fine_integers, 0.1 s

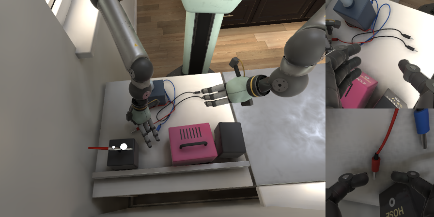R 690 -259 789, 24 -15 -96, 63 77 3, 32, tips 0 -26 129, 23 100 131, 0 24 130, -23 102 129. L 588 31 956, -29 -57 -77, -63 72 -29, 60, tips 0 40 145, 23 -38 146, 0 -38 147, -23 -38 147. Base. Camera 940 -75 1470, -46 -12 -88, -15 99 -6
68956,-25907,78864,9673,26939,-926,3173,0,-2559,12875,2303,10010,13144,0,2384,13044,-2303,10245,12904,58780,3142,95609,7845,-24467,6595,6016,0,4004,14492,2303,-3776,14634,0,-3782,14663,-2303,-3787,14669,0,0,0

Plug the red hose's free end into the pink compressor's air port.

68957,-25959,78731,9625,26910,-889,3139,0,-2529,12867,2303,10343,12818,0,2459,13025,-2303,10251,12896,58761,3128,95597,7844,-24463,6595,6021,0,3960,14489,2303,-3730,14640,0,-3815,14667,-2303,-3838,14670,7,0,2
